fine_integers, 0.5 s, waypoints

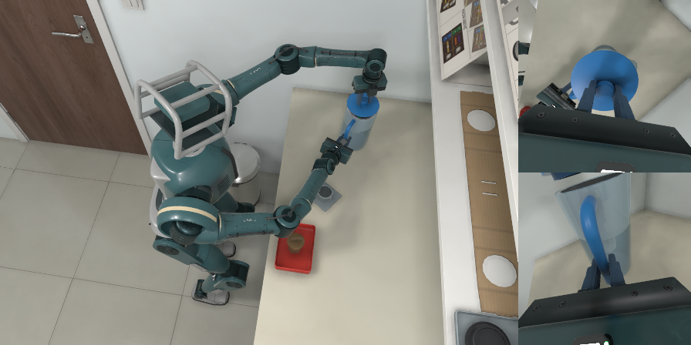R 547 299 115, 42 85 -31, 90 -44 -1, 16. L 591 379 252, 0 0 -100, 97 26 0, 30. Base. Camera 316 -729 1548, -5 50 -86, 99 10 0
54665,29862,11453,-18147,-11206,-13103,1568,59125,37883,25235,-19078,-24948,-12,3027,0,0,0

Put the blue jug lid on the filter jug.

54794,29843,11420,-18192,-11143,-13137,0,59202,37795,22990,-19068,-24942,-7,0,-2,-12,1
